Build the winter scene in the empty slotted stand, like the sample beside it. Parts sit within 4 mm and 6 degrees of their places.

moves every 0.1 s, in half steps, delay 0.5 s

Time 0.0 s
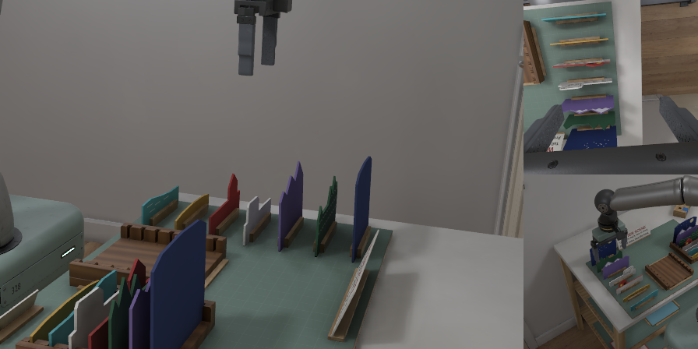C517 R499541534500600500527500596110e418466497

hold
B500496500
B500485500
B500471500
B500458500
B500449500
B500443500
B500440500
B500442500
B500448500
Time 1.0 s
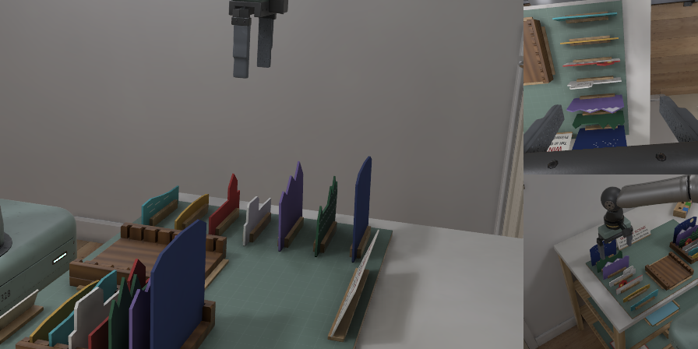C517 R496541523500600500527500596110e415466486

B500457500
B500468501
B500481500
hold
hold
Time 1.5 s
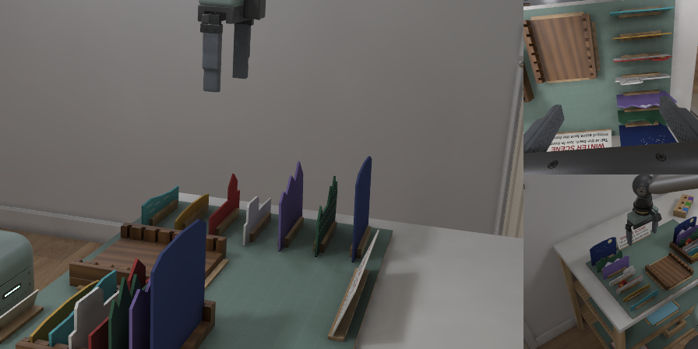C517 R488541493500600500527500596110e406466456

hold
hold
hold
R498508507500490500486
R496518516500478500471
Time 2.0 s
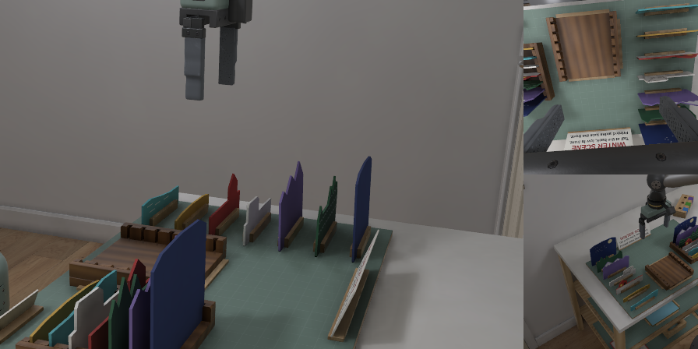C517 R485541484500600500527500596110e404466447

R494532529500464500500
R490542538500452500486
R487546543500446500500
R487550543500442500486
R487552543500442500500
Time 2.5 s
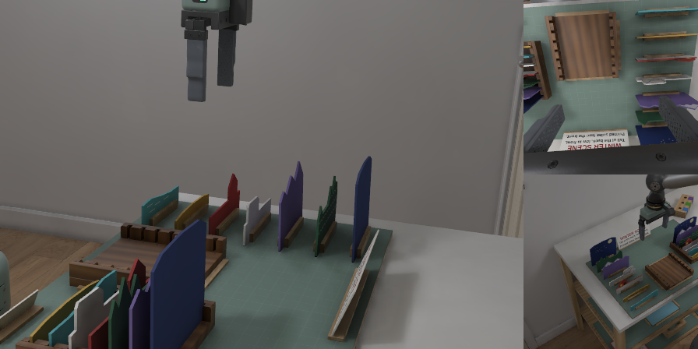C517 R485543486500600500519500598081e405466447

R488552545500442500485
R488552545500442500500
R489552543500444500486
R487554543502444499500
R489556543502444499500
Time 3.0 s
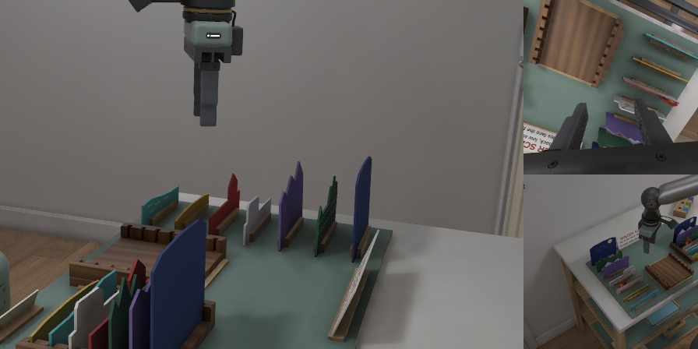C517 R481558498500600500463500593040e411468449

R489556541500444500500
R489558541500446500500
R490560538500452500500
R492558531500458500500
R493548521502474499500
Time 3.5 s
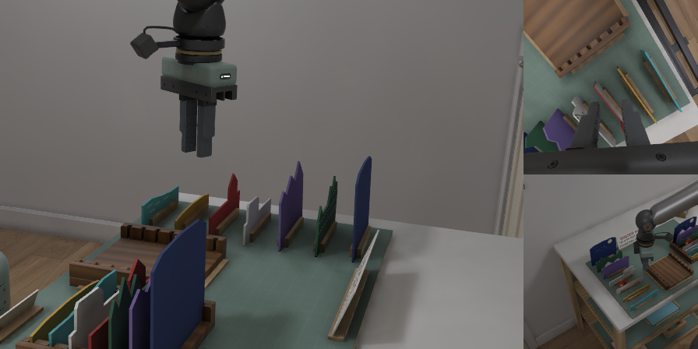C517 R478571509500600500423500564024e421472452

R496536507502490499500
R500520500
R500506500
R500500500
hold
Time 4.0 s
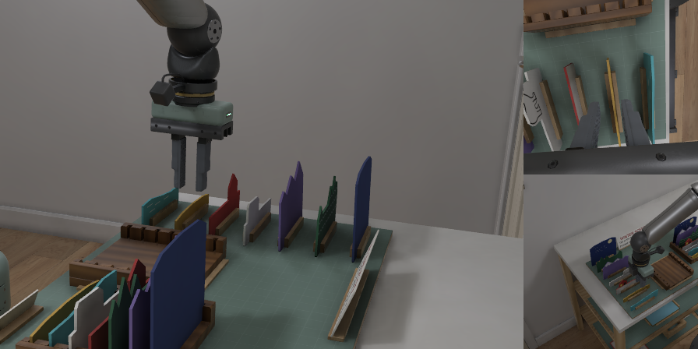C517 R476586518500600500404500528024e432478456

R500502500
R500508500
R500516500
R500522500
R500522500500498500490
R500516500
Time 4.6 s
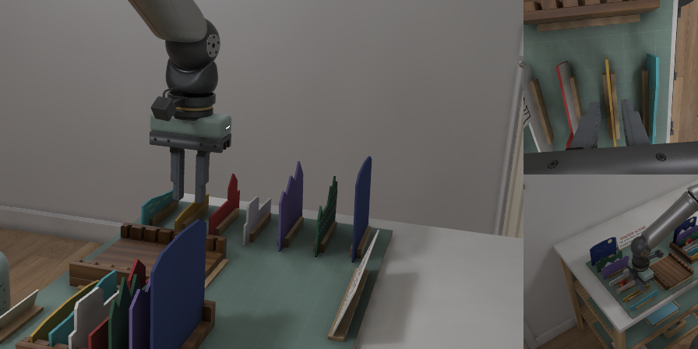C517 R476589518500600500404500527024e433479457

R500508500
R500504500
hold
hold
R500500500500500500486
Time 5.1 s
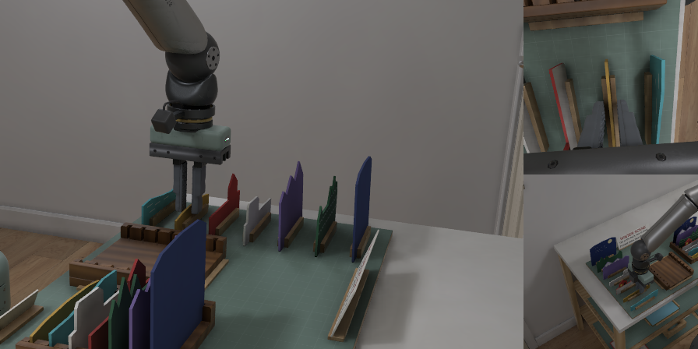C517 R476594518500600500404500526014e436480458

hold
hold
hold
hold
hold
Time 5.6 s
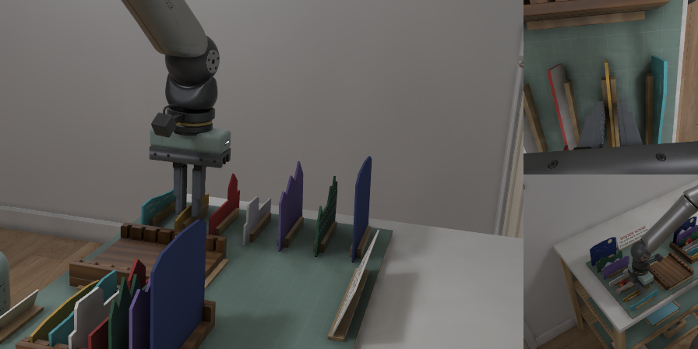C517 R476595518500600500404500526003e436481458

R500482500
R497464497
R488452480
R478450458
R465458435502500499500
R456470417504502499500
R449482408504502499500
R449490408504500499500
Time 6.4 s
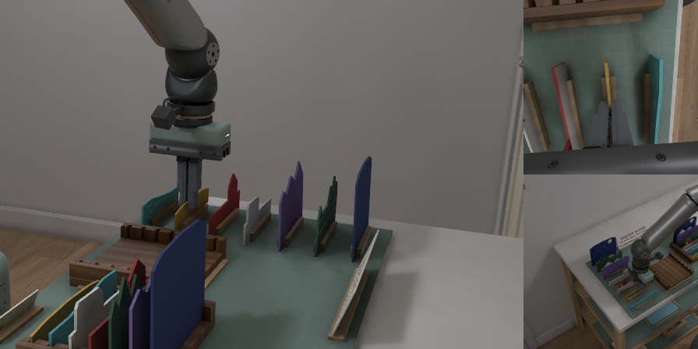C517 R475590517500600500404500526002e432477456

R451496408
R450500410502500499500
R454506417502500499500
R462510430502500501500
R477516456502500501500
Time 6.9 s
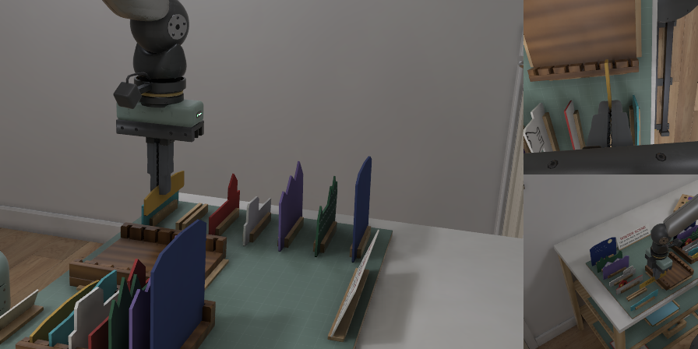C517 R464581497501600503404500527002e406467447

R488518480
R496514493
hold
hold
hold
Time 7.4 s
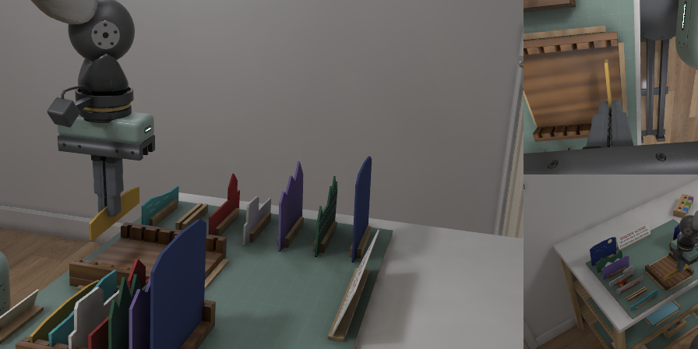C517 R452582475502600506404500527002e386464449

hold
hold
R502500501
hold
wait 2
R500502500
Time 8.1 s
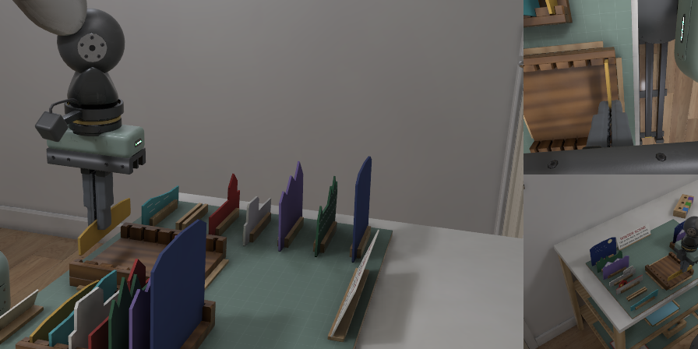C517 R451584474502600506404500527002e387464449

R502506501
R503510503
R502510501
R500510500
R499510498
R499510498
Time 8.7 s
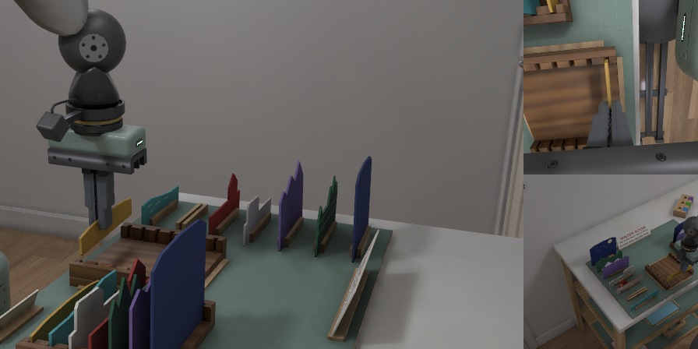C517 R452585474502600506404500527002e389464449

R499510498
R499510498498498499500
R500510500496498499500
R501510502494500502500
R501510502492500502500
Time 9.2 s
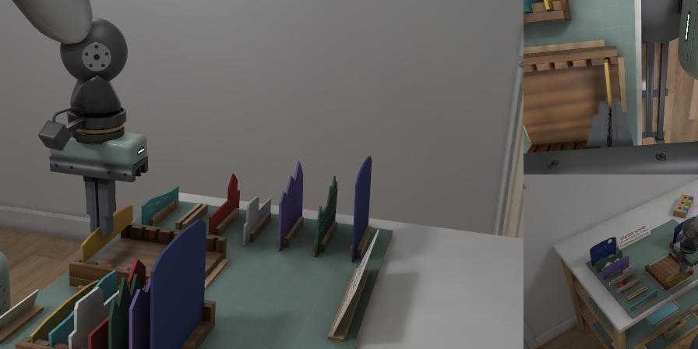C517 R452588474502600506404500527002e392464448

R501508502494500502500
R501508502496500501500
R500508500
hold
hold
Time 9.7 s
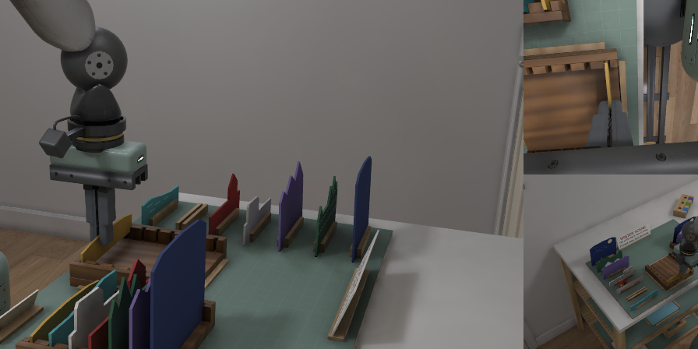C517 R452590474501600503404500527002e396465447

R500500500
hold
hold
hold
R500500500500500500510
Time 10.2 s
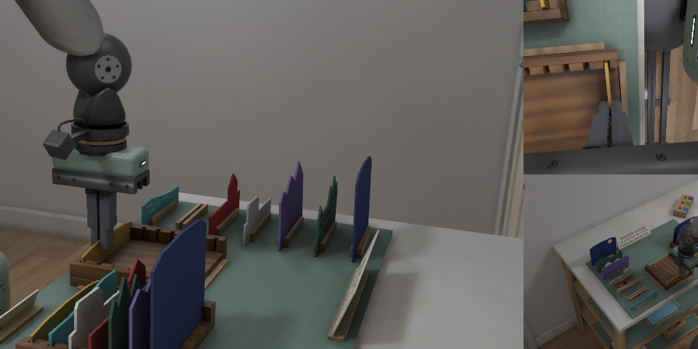C517 R452592474501600500404501527002e399465446

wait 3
R500498500
R500486500
R501474504
R504468522
R509466541498500501512
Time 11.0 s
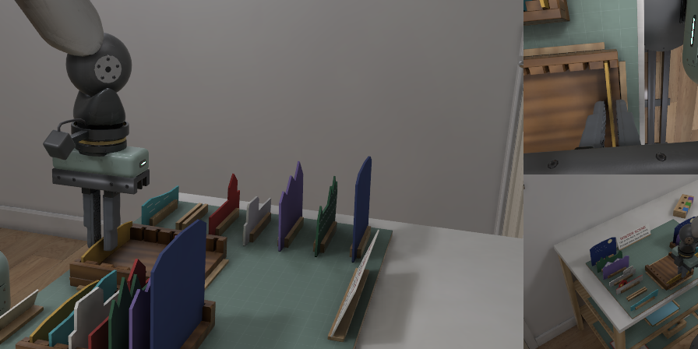C517 R452592474501600500404500527012e398465446

R516474566
R522484587
R526490599
R524496601
R524502601
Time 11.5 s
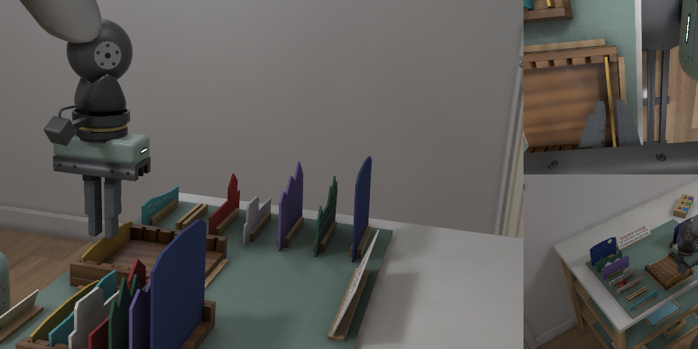C517 R453586477501600500404501527013e394465448

R524504599
R521508590
R517512576502502501500
R512516549
R504518522
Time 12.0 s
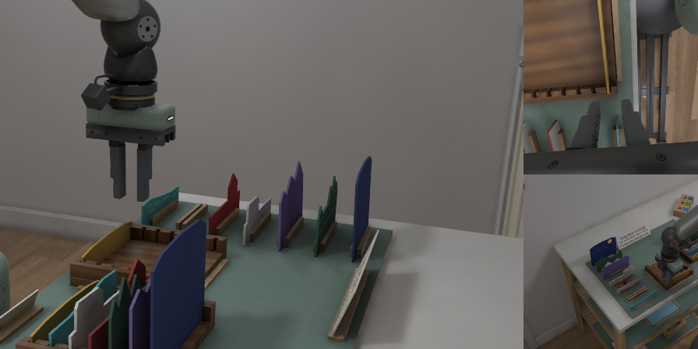C517 R459582502500600499404501527024e414469450

R502514506
hold
hold
hold
hold
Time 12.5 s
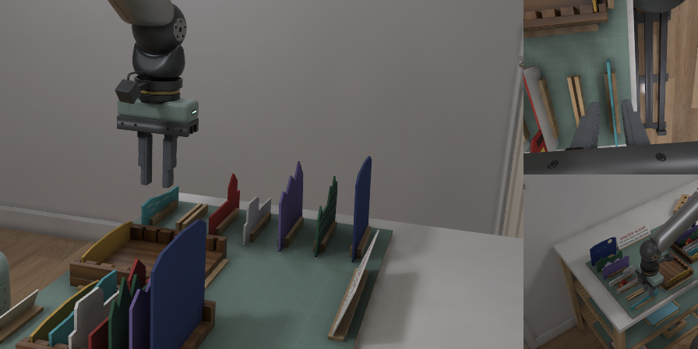C517 R463586521499600500404500527024e427475457

hold
hold
R499500498
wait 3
R498508501
R498518499
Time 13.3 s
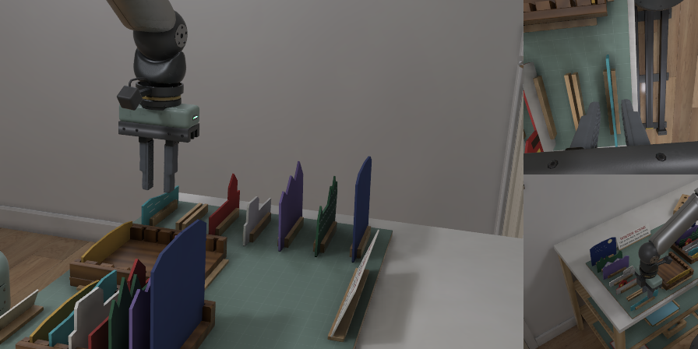C517 R463587522500600500404500527024e428476457

R498524499
R498524501500498500490
R500518500
R500510500
R500504500
hold
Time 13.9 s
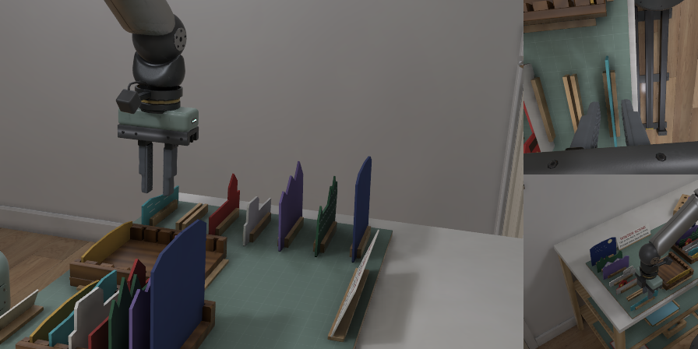C517 R463589521500600500404500527024e429476458

R500500500500500500486
hold
hold
hold
R500482500
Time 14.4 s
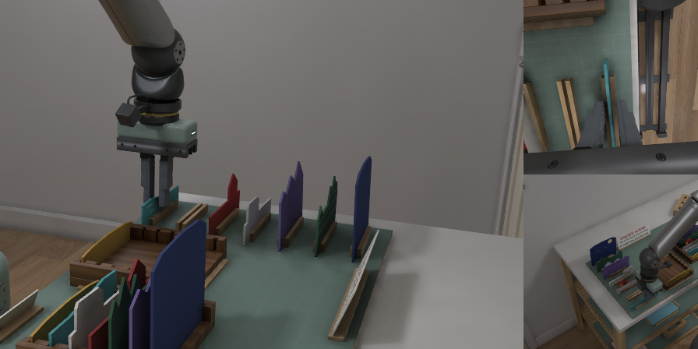C517 R463593522500600500404500526014e431477459

R499466498500504500500
R500462492499518498500
R500464485500534500500
R497468476500552500500
R498476469502564499500
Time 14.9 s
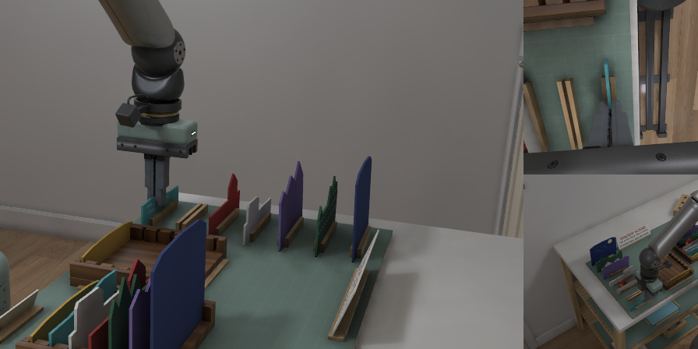C517 R463592521500600500404500526002e430477458

R496482470502570499500
R497486468500572500500
R498490469499570498500
R497492468499570498500
R497494468500572500500
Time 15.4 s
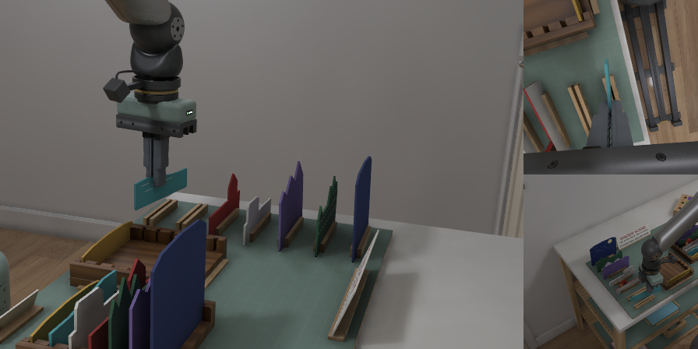C517 R463582517501600501420500560002e420472455

R497494468500572500500
R497496468499572498500
R497496468499572498500
R497498468499572498500
R497498468499572498500
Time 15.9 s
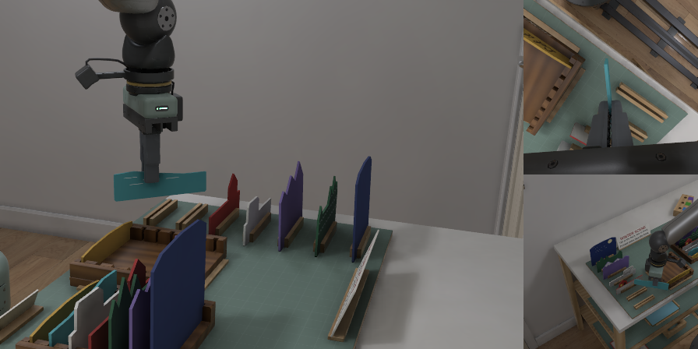C517 R462579508502600500477500597002e410468454

R497498468499572498500
R497498468499572498500
R497500466498572499500
R497502468498572499500
R497502468498572499500
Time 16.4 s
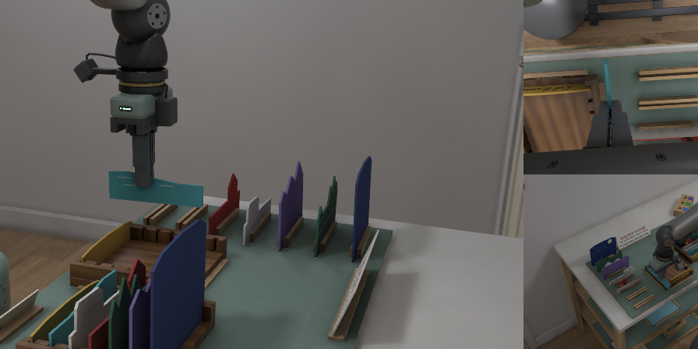C517 R461579499503600498544500590002e404466452

R495502466498572501500
R495502466500572500500
R497504468499572498500
R496506472498564501500
R498508478498554501500
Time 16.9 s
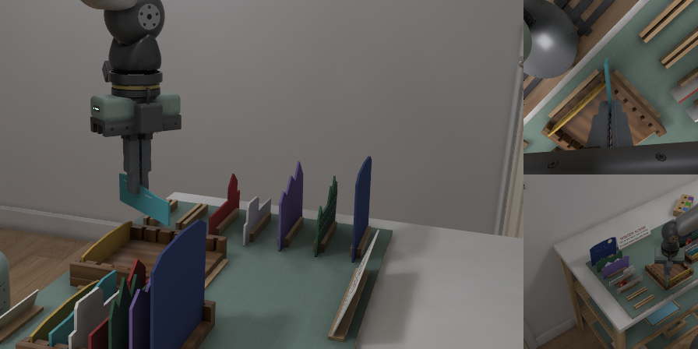C517 R460579491502600495588500547002e400466451

R498514486498534501500
R498516494500514500500
R499512498500504500500
hold
hold
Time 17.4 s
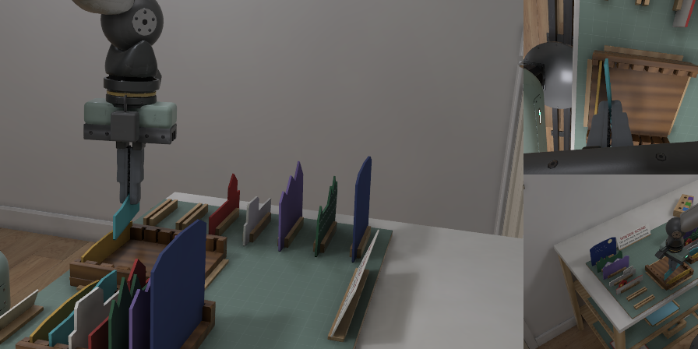C517 R459580482498600494599501484002e399465450

hold
R500502500
R502506499
R501510498
R501512498
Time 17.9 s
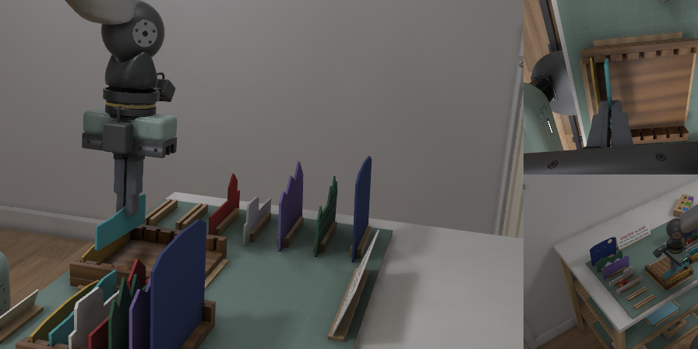C517 R459582481498600494596500473002e400466450

R500512500
R501510502
R501508504
R501508502
R500510500502500499500
R500510500504500499500
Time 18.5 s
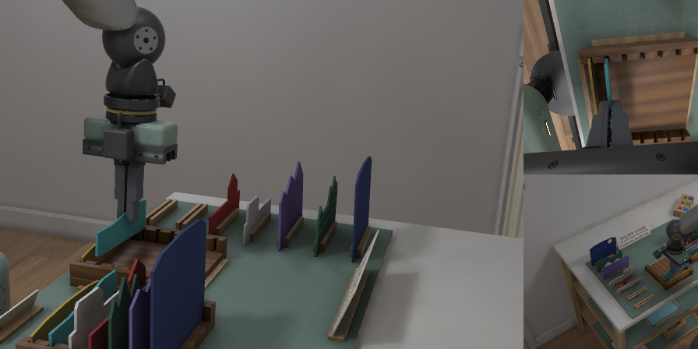C517 R459585481498600494596500473002e402466450

R502510499505500496500
R499510498508500498500
R499508498508500498500
R499506498
R499506498502500499500
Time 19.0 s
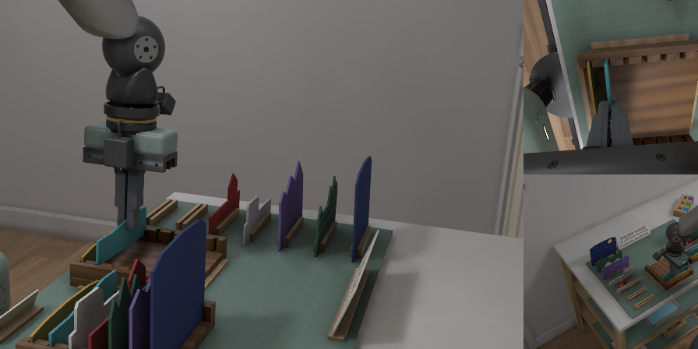C517 R459588481498600495596500473002e404466451

R500506500
hold
hold
R500500500
hold
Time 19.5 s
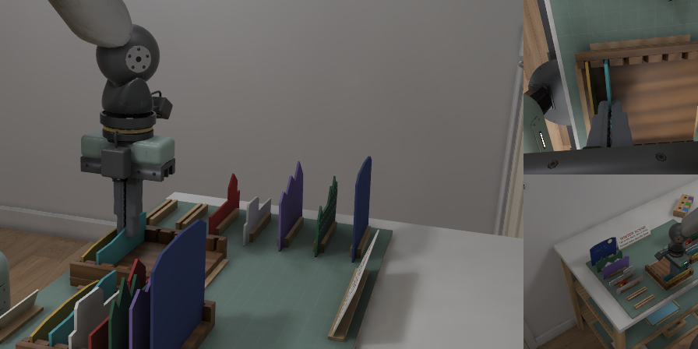C517 R459590480500600500596500473002e404466450

hold
hold
R500500500500500500510
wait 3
R500496500
R500480500
R503462503
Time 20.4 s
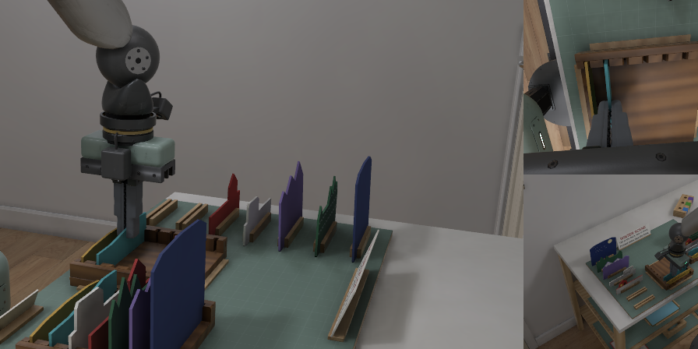C517 R459590480500600500596500473012e404466450

R516452514
R536454531500500500512
R558464550
R572474565
R580486571
